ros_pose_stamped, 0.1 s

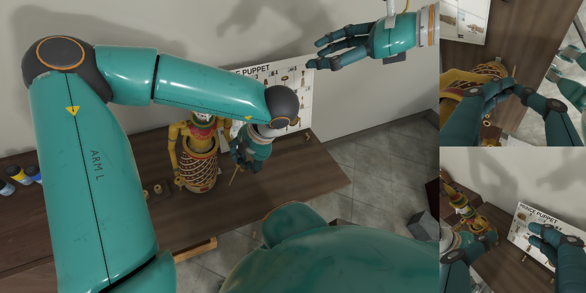R 441 -112 465, 55 59 -59, 74 -68 1, 48, tips 0 -33 146, 12 32 147, -12 32 146. L 357 44 223, 14 11 -98, -90 -39 -18, 0, tips 0 9 143, 12 -6 145, -12 -12 145. Base. Camera 87 169 709, 55 -13 -82, -18 -98 3
right_pose: {position: {x: 0.4411, y: -0.1123, z: 0.4650}, orientation: {x: -0.815, y: -0.360, z: -0.418, w: 0.179}}
right_gripper: {position: 0.0483}
right_thumb: {thumb_x: 0.0000, thumb_y: -0.0332, thumb_z: 0.1455}
right_index: {index_x: 0.0115, index_y: 0.0319, index_z: 0.1465}
right_middle: {middle_x: -0.0115, middle_y: 0.0323, middle_z: 0.1464}
left_pose: {position: {x: 0.3570, y: 0.0440, z: 0.2225}, orientation: {x: -0.833, y: 0.546, z: -0.029, w: 0.086}}
left_gripper: {position: 0.0005}
left_thumb: {thumb_x: 0.0000, thumb_y: 0.0087, thumb_z: 0.1433}
left_index: {index_x: 0.0115, index_y: -0.0055, index_z: 0.1454}
left_middle: {middle_x: -0.0115, middle_y: -0.0122, middle_z: 0.1455}
base: {forward: 0.0000, left: 0.0000, turn_left: 0.000}

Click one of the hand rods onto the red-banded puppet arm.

right_pose: {position: {x: 0.4424, y: -0.1115, z: 0.4651}, orientation: {x: -0.815, y: -0.360, z: -0.418, w: 0.179}}
right_thumb: {thumb_x: 0.0000, thumb_y: -0.0332, thumb_z: 0.1456}
right_index: {index_x: 0.0115, index_y: 0.0323, index_z: 0.1466}
right_middle: {middle_x: -0.0115, middle_y: 0.0322, middle_z: 0.1464}
left_pose: {position: {x: 0.3578, y: 0.0481, z: 0.2156}, orientation: {x: -0.833, y: 0.546, z: -0.025, w: 0.083}}
left_gripper: {position: 0.0000}
left_thumb: {thumb_x: 0.0000, thumb_y: -0.0083, thumb_z: 0.1347}
left_index: {index_x: 0.0115, index_y: 0.0069, index_z: 0.1397}
left_middle: {middle_x: -0.0115, middle_y: 0.0028, middle_z: 0.1395}
base: {forward: 0.0001, left: 0.0002, turn_left: 0.000}
